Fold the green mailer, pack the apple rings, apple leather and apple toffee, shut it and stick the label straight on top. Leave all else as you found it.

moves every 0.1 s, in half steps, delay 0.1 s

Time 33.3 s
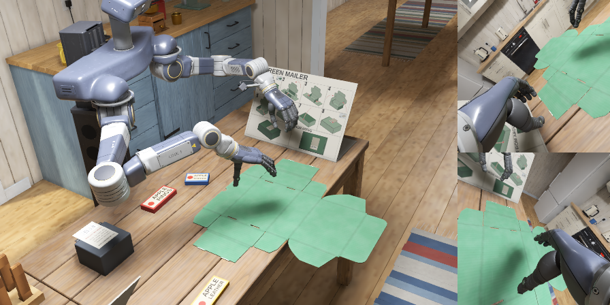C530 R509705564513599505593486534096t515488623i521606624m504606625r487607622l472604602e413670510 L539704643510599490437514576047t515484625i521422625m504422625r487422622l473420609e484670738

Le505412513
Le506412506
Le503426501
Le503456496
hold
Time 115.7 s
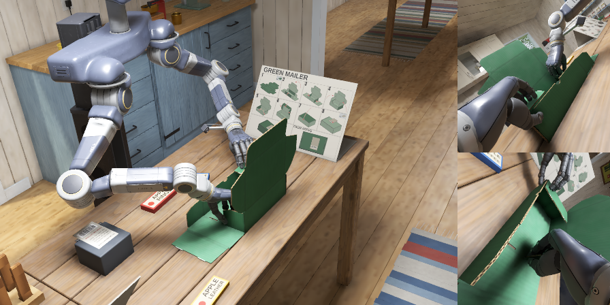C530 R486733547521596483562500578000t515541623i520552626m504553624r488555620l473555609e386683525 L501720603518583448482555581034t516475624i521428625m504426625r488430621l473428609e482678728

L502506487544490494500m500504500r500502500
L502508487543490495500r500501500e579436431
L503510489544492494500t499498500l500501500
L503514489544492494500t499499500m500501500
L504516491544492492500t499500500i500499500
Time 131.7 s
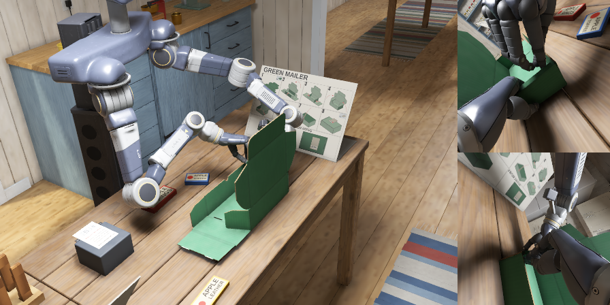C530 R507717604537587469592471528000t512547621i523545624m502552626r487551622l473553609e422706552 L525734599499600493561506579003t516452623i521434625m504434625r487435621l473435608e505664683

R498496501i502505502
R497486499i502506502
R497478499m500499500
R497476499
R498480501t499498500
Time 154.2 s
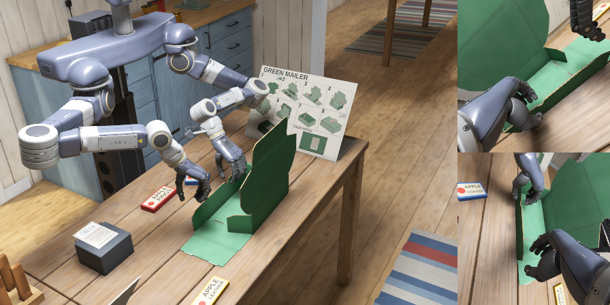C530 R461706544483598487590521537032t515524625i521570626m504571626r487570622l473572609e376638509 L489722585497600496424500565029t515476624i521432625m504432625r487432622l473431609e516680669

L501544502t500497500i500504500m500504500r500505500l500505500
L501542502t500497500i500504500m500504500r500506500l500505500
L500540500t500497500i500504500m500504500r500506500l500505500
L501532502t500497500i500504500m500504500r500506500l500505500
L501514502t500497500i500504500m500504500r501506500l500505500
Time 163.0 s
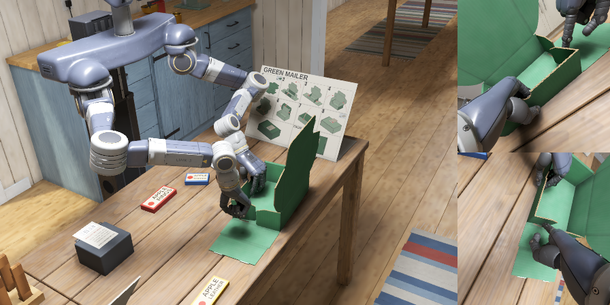C530 R488724535469588465559547566000t538583586i524644596m505540564r490538559l479538554e421647513 L508733585497600495422501563000t516461623i521449626m503450624r488453621l472451609e516678679

R518502554500476500500i505501498e535500517
R507500533500486500500i506499500e516502509
R499494507i506498503
R494466485500504500500t497499499i501498503
R488436470499512498500t498496502i497498504
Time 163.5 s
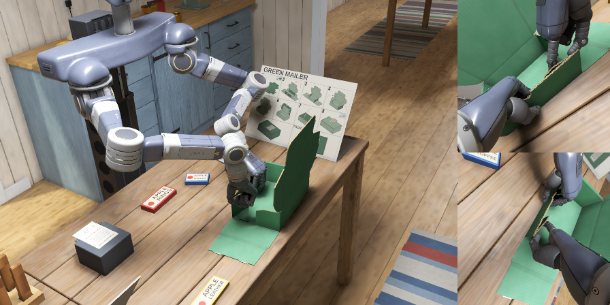C530 R492723543473588461549547573000t538583586i530644596m505540564r490538559l479538554e425646515 L508733586497600495422501563000t516461623i521449626m503450624r488453621l472451609e516677679

R475430471502518495500t498499499i493498503e455462477
R456442474505524493500t501501500i492499502e434468472
R430474477507530487500i495501498e400486468 Lt501466482i497524487r501504498
R406506474508536482500t502501500i501502497e369504470
R393520477512538480500i505504495
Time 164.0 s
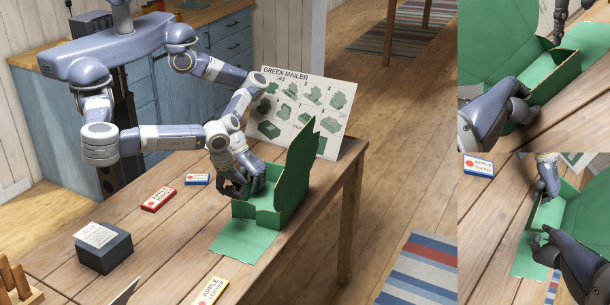C530 R480711536474592470568540562000t537583586i521641600m505540564r490538559l479538554e401640508 L508733586497600495422501563000t516461623i521449626m503450624r488453621l472451609e516677679

R395522476511538478500
R401528477510536476500i503505494
R409536480509534475500i501503496e344538541
R424546483506528469500i501501498e355548560
R442560486502524462500i500499501e372564578
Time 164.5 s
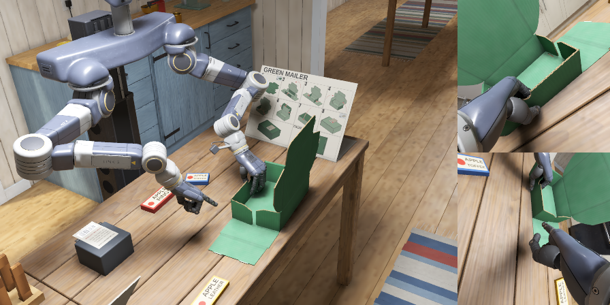C530 R454719531489598485592516537000t538583586i527646594m505540564r490538559l479538554e358650516 L508733586497600495422501563000t516461623i521449626m503450624r488453621l472451609e516677679

R460572490499520457500i500498503
R475576491497516458500i500498502
R490570490497510470500
R501558490498506483500i500501498
R503534494i501505494
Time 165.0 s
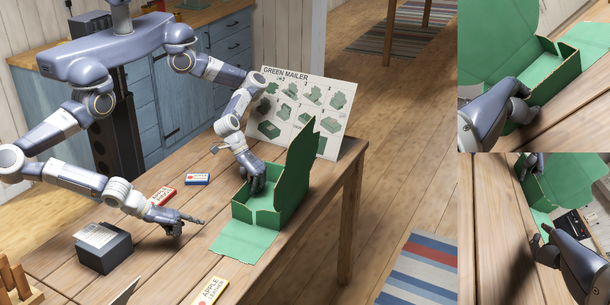C530 R447738528520597484596484523000t538583586i526641600m505540564r490538559l479538554e341667534 L508733586497600495422501563000t516461623i521449626m503450624r488453621l472451609e516677679

R501512497499500498500i501505494
R500500500
Ri499500500
Ri500499501
Ri500499501 Lt501467482m502507496
R505498497500498500500i500498502 L501498502505500504500
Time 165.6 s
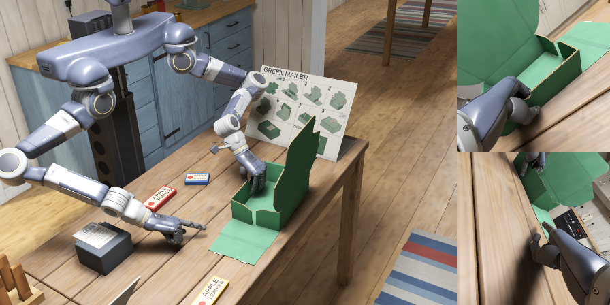C530 R448741527522596483596483523000t538583586i527645595m505540564r490538559l479538554e341667534 L508733586497600495422501563000t516461623i521449626m503450624r488453621l472451609e516677679

R514500488500494500500 L504478500509500511500
R515500485500492500500 L509460495510500518500m500506497r500504498
R508498493 L512454493511502519500
L514454492512502521500
L517454493512500521500e518464479
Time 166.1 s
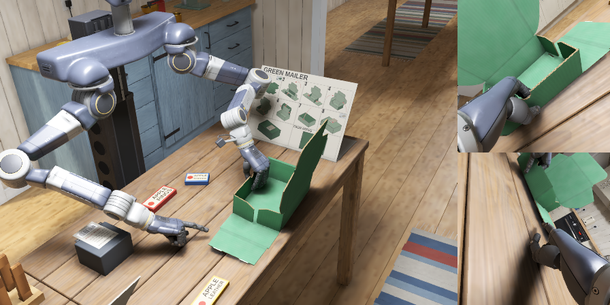C530 R451741525522596485595483527000t538583586i527643597m505540564r490538559l479538554e344667531 L510727585486599502423487563000t516461623i521449626m505450624r487453621l472451609e519672676

R509498495 L511464494509500516500e514470481
R530500484 L505484497505500509500
R545500478
R548498476e548506467
R548498476 L499498503
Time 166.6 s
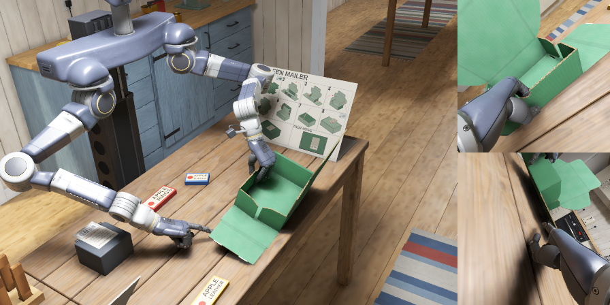C530 R458741521522596485595483527000t538583586i527643597m505540564r490538559l479538554e351668526 L512720583474596509425474561000t516461623i521449626m505450625r487453621l472451609e522667673

R548498476
R536498482 L494508506497500495500
R516498491 L487528509491500484500
L482540512488500479500
L482542512488500479500
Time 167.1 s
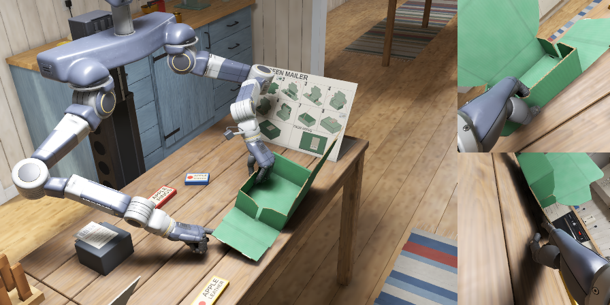C530 R466741516522596485595483527000t538583586i527643597m505540564r490538559l479538554e358670522 L511723584479598506424480562000t516461623i521448626m505450625r487453621l472451609e521669675

R499498503 L485540510489500481500
Ri499501499 L488538507490500482500e486522512
R501492506 L491532505493502488500
R503482510 L493526504497502495500t500467482i497525486r501504498
R508466514502496504500 L497518504499500498500
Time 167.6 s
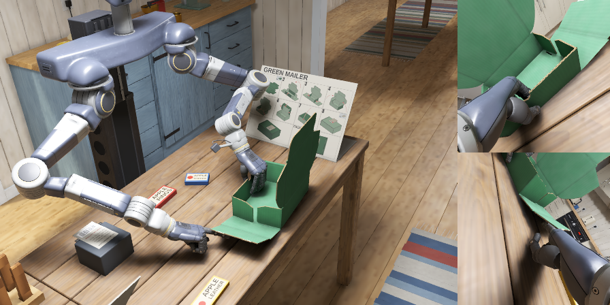C530 R466740516522596484595483527000t538583586i526644597m505540564r490538559l479538554e358669522 L508733585496600496422499563000t516461623i521449626m505450624r487454621l472451609e517676679

R513450516505490509500i500500499e523460471
R519444517507486512500i501501498
R521444521507484517500
R524446523505484518500i502501498
R528448526503484519500i502502498
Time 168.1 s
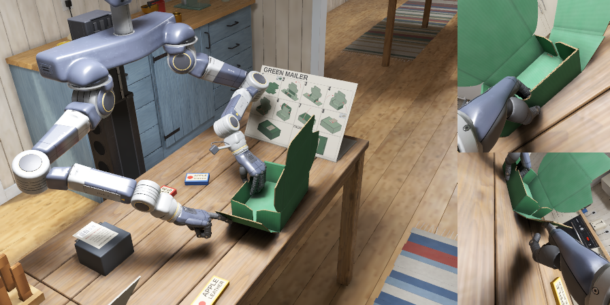C530 R470727521513599491593492536000t538583586i527643597m505540564r490538559l479538554e368657513 L508734585497600495422501563000t516461623i521449625m505451624r487454621l472451609e516677679

R532452528502482520500i502502498
R534454529501480518500i500500501e570458477
R538460532500480516500e575466483
R542466531500478516500i498500501e578474489
R545472532501476513500i498502498e584480495
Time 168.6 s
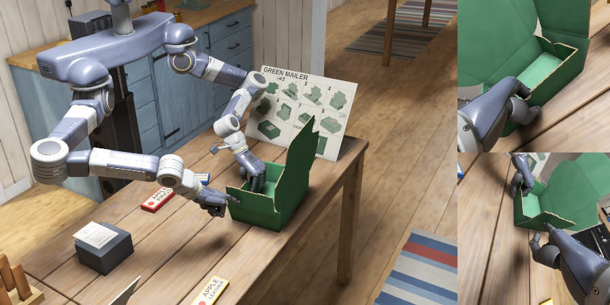C530 R479715528497600492585507553000t538583586i527642599m505540564r490538559l479538554e387647508 L508733585497600495422501563000t516461623i521449625m505451624r487454621l472451609e516677679

R547478531500474512500i498504496e582486500
R549486526499472507500i500504494e576502506
R552498519503470501500i502504494e569514510
R540504514504476498500i504504494
R518504508501488497500i506504494
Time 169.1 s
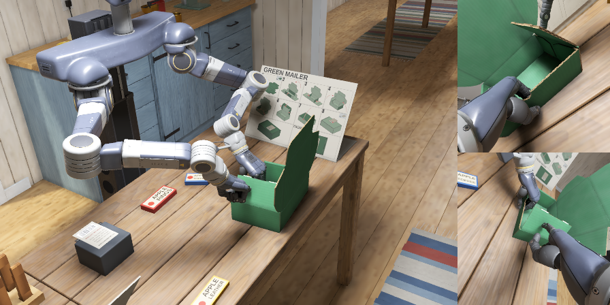C530 R492711534492599492568511573000t538583586i526644596m505540564r490538559l479538554e406647509 L508734585497600495422501563000t516461623i521449625m505451624r487454621l472451609e516677679

R504502503i506502497 L497512504
R498502501500500500500i504500500
Ri500497505
Ri497496506
R505498509500496500500t496464531i491439533m500505536r500502535l501498526
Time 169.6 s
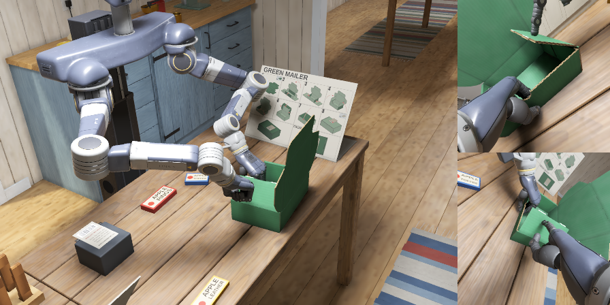C530 R493712535493600493566510574000t538583586i530646593m505540564r490538559l479538554e406648509 L508734585497600495422501563000t516461623i521449625m505451624r487454621l472451609e516677679

R515494519502490499500t484437538i491410526m499538561r497540562l497521551
R524492528503486496500t479439530i494420510r496538553l491542549
R527490533504486495500t483462510i498460492m499534522r498533522l493541526
R527490533505486497500t490484502i500503501m500515504r500514503l498526505 Lt500466482m500505498r501502499
R526490531505486497500t496494500i501522506m500509501r501509502l500511500
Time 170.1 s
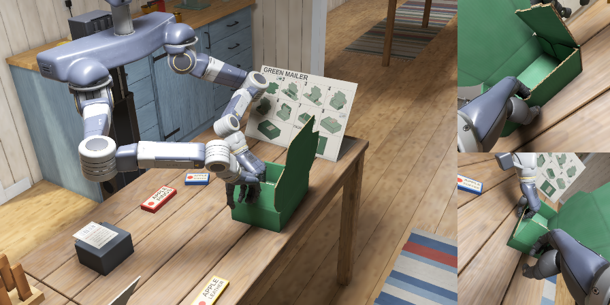C530 R499710541497600496558505581033t518517625i520553619m504577625r487573620l472574610e413650511 L508734585497600495422501563000t516461623i521449625m505451624r487454621l472451609e516677679

R526490531504486495500i501524506l501506499e534498511
R525494532504488495500i501515502m500506501r500503501e532502512
R523504529502490499500e533506514
R519516526498490501500
R514526522495492503500
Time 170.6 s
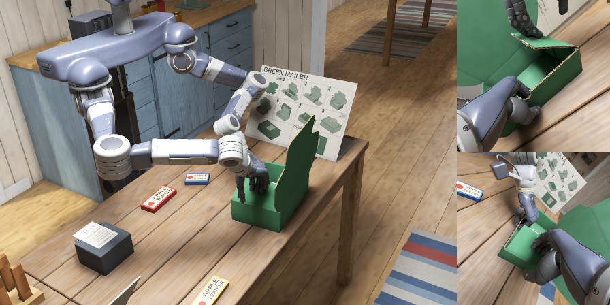C530 R506709549499600499548501587052t515514625i521579625m504581626r487581622l473583609e422651514 L508734585497600495422501563000t516461623i521449625m505451624r488454621l472451609e516677679

R509536516495494503500
R505542509496494502500m499504500
R501544502498494501500
R500532500498494501500
R499516498m500501500
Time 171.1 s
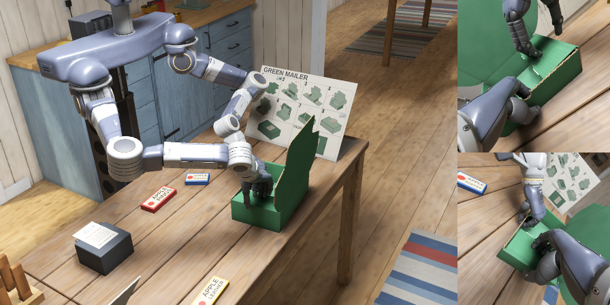C530 R507719551498600496543505590054t515514625i521580625m503584626r487581622l473583609e426656517 L508734585497600495422501563000t516461623i521449625m505451624r488454621l472451609e516677679

Rm501497500
Rm501496500 Li498526486r500501500
hold
R503506496499502498500t500505500i500495500m500495500r500495500l500495500
R507516492496504497500m500495500e501500502 Lr501503499
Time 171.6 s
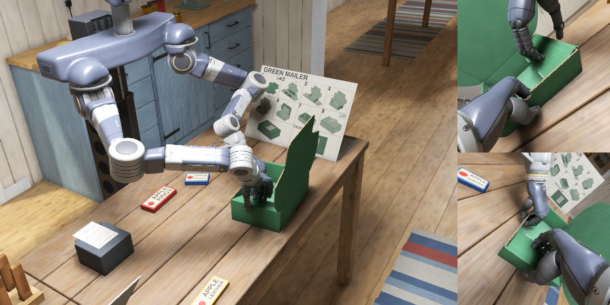C530 R508720551498600496542505591053t515514625i521580625m504582626r487581622l473582609e426657518 L508733585497600495422501563000t516461623i520449626m505450625r488453621l472451609e516677679

R508526486495506496500t500505500i500495500m500495500r500495500l500495500e504504503
R510528485495506496500t500504500i500495500m500495500r500495500l500495500
R510530485494504497500t500504500i499500500m499500500r500495500l500495500
R509532488495504498500t500504500m500501500r500495500l500495500
R510534492496506500500t500504500i500501500r500495500l500495500
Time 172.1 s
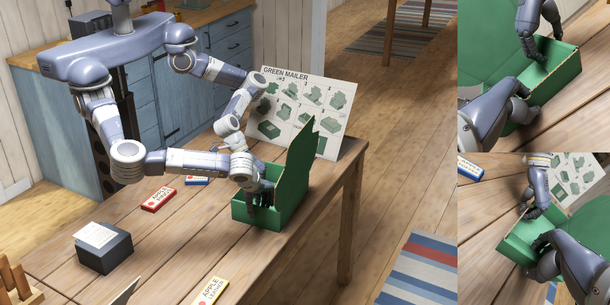C530 R510727548501600492546507589041t515521625i521577625m504577626r487572622l472573609e427659519 L508733585497600495422501563000t516461623i520449625m505450625r488453622l472451609e516677679

R508538498495508503500t500504500r500501500l500495500
R504530500496506505500t500505500r500501500l500495500
R502514499t500505500l500495500
Rt500505500l500495500
Rt499505500l501500500
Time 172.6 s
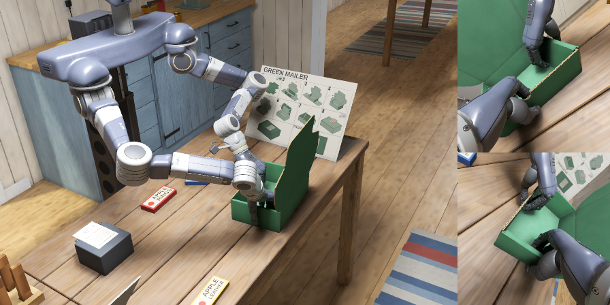C530 R512734547498599489549510586036t516527625i521577625m504578626r487573622l472566609e429661521 L508733585497600495422501563000t516461623i520449625m505450625r488453622l472451609e516677679

Rt500507498i500496499m500497499l500508500
Rt502521492i499488498m500493498r500497499
R497500499t504533485i499481496m500490498r500495499
R497498499502500499500t504534484i499482496m500491498r500494499
R496496497504500498500t504533484i500481495m500491498l500498500
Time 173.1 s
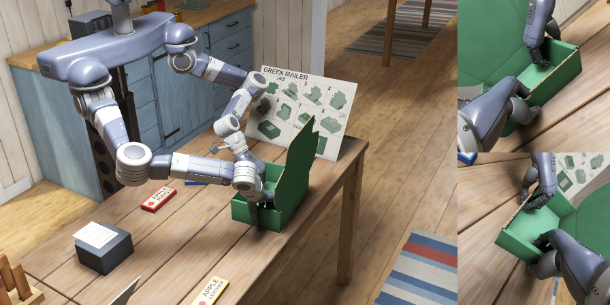C530 R511734546498599489549510586024t516533623i521572625m504573624r487572621l472573609e428662520 L508734585497600495422501563000t516461623i520449625m505450625r488453622l472451609e516677679

R496496497504502498500r501494499
R497496499504502498500t504530486i499482495m500492498r501494499
R498496501505500497500t503527487m500493498r500494499l500498500
R499494503505498497500i499485496m500494499r500495499l500498500
R499494503505500497500i500486496m500494499r500495499l500498500 L499512503
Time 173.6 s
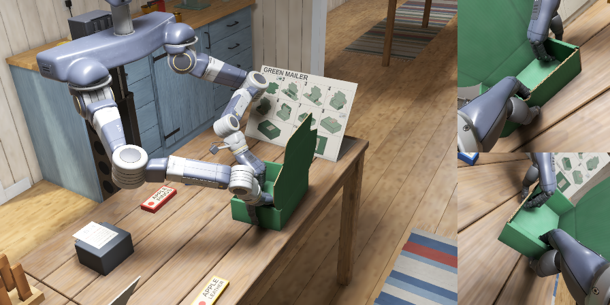C530 R510734544500600493550506587005t515545620i520564623m504565623r488565621l472571609e426663519 L508734585497600495422501563000t515461623i520449625m505450625r488454622l472451609e516677679

R497496499505500497500i500485495r500495499l500498500e496500497
R496496497505500497500t504523489m500494498r500494499l500498500
R496498497505500497500t504524488i500484494l500498500
R495498496m500493497l500498500
R497498495504502498500i499483494m500492497r501493498l500498500
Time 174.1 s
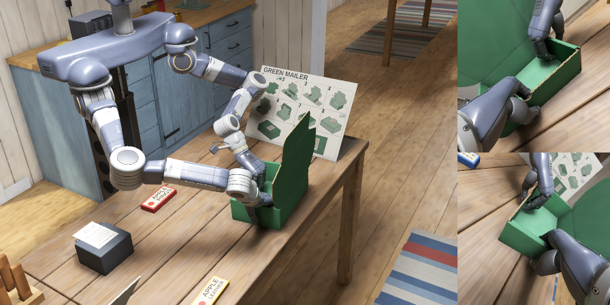C530 R510733544503600497549501587004t515545621i521564624m504565624r487565621l472568609e424664519 L508734586497600495422501563000t515461623i520449625m505450625r488454622l472451609e516677679

R497498495504502498500l500498500
R497498495504500498500
Ri500482493m501491497r501492497l500497499
hold
hold
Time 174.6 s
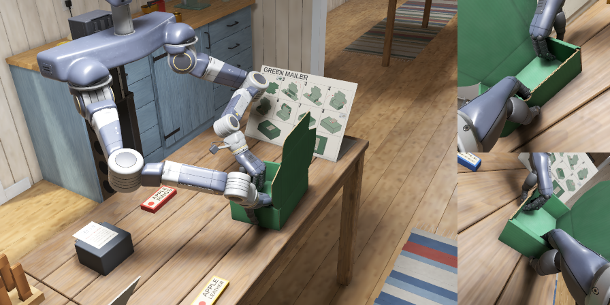C530 R510733544504600500549498587004t515546621i520564624m504565624r488565621l472565609e423665519 L508734585497600495422501563000t515461623i520449625m505450625r488454622l472451609e516677679

Rt502517492i500484494m500493497r500493498l500499500 Lt500482493i500513494m500503498r500501500
R500500496t501513495i500487496m500494498r500494498 L502508504t500499500i500501500m500501500r500501500
R500502496t501510496i500489496m500495498 Lt500501500i499498500m500498500r500498500l500498500
Rt501509497i499490497r500495498 L499500503t499502500i498497500m500497500r500496500l500497500
R498500496t500508497i499491497m500496498 L495466503502498499500t499503499i499497499m500496499r500496500l500496500
R497500499t500507498i499492498m500497499r500496499 L492432502t499507499i500488500m500491500r501493499l500488500e517474489
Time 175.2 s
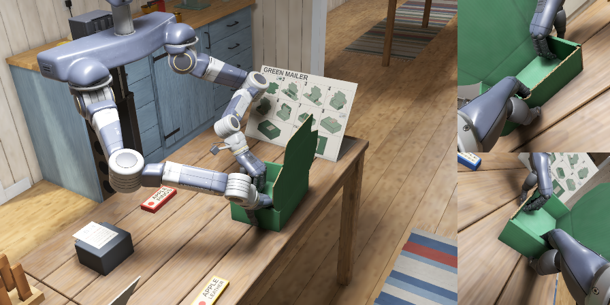C530 R510734543504600500549498587005t516544622i521563624m504564624r487564621l472565609e423665519 L508733586497600496422500563003t516464624i520445626m505447625r488450622l472449609e517677679

Ri500493498 L490420503t499510501i500486499m500486501r500484500l500484500e519466489
L491424500501502497500t500507501i501489499m499488501r500485500l500488500e517466486
L492436498503510494500t500504501i501496500r499489500l500491500e517466486
R499500503 L494450497503518489500l500496500e515468490
L494462497505530484500i500501500e514464497
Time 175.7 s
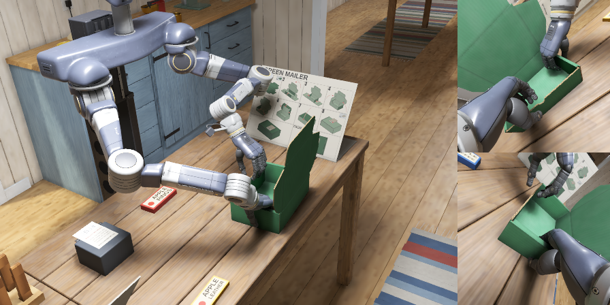C530 R510734543504600500549498587006t515543623i521563624m504564624r487563621l472564609e423665519 L506714586501600497425502566026t515473624i521431625m504433625r488433621l472431609e521667676

L493474495507538480500i500501500e514460497
L492480493506542478500e513460502
Ri500494498 L492484493506546478500
L493484495507546476500
L491486496506542478500
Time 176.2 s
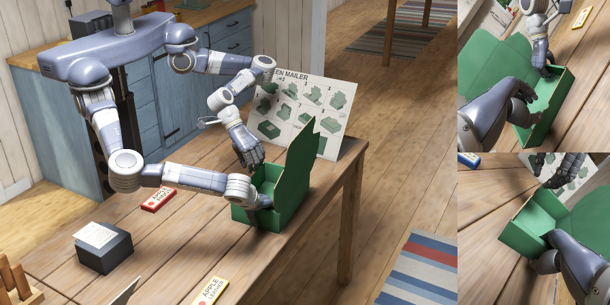C530 R510734543504600500549498587006t515543623i521563624m504563624r487563621l472564609e423665519 L505708584520598499457509590026t515474624i521432625m504432625r487432621l472430609e525657676

L495490498504526486500
hold
hold
hold
L495506482494502494500t500495500i500505500m500505500r500504500l500505500
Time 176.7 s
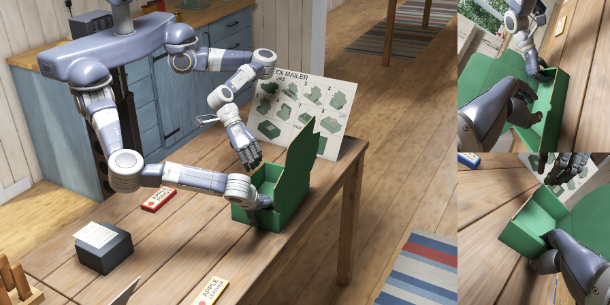C530 R510734543504600500549498587006t515543623i521563624m504563624r487563621l472564609e423665519 L505706583528596498472510596026t515474624i521432625m504432625r487432621l472430609e525654677

L490512465491502489500e500518463
L487514457491502487500t500495500i500505500m500505500r500505500l500505500e499524457
L487514457490504485500t500496500i500505500m500505500r500505500l500505500e496522456
Rt500508497 L488514458490504485500t500496500i500505500m500505500r500505500l500505500
L488512461491502487500t500495500i500505500m500505500r500505500l500506500
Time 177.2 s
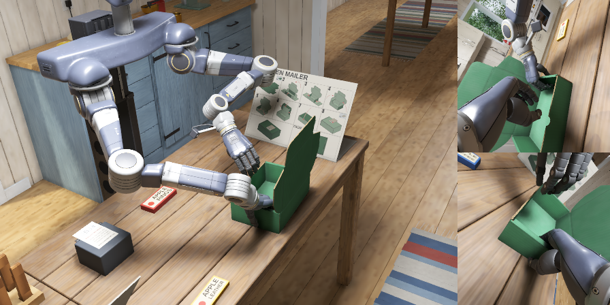C530 R510734543504600500549498587006t515543623i521563624m504563624r487563621l472564609e423666519 L503709573538592489477521595013t515467625i521440626m504440625r487439621l472438609e524660666

L488510461490502490500t500495500i500505500m500505500r500505500l500506500
L487510464492502490500t500495500i500506500m500505500r500505500l501506500
L485508469496502493500t500495500i500506500m500505500r500505500l501505500
L485506474t500495500m500504500r500505500
L486504475497500499500t500495498i500504498m500502499r500503500l500501500e493504472
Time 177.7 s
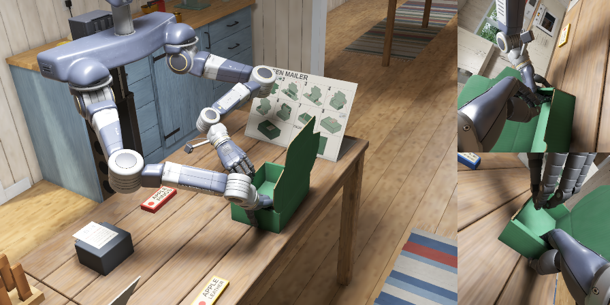C530 R510734543504600500549498587006t515543623i521563624m504563624r487563621l472564609e423665519 L500712563545588483480528594000t515460625i521448626m504448626r487447622l473447609e521665656

L485502476t501483493i499511495m500505497
L485502476t502479491i499513495m500506497
L486502478t501489496i499507497m500503499
L491500489t501499499i500503499m500500501
hold
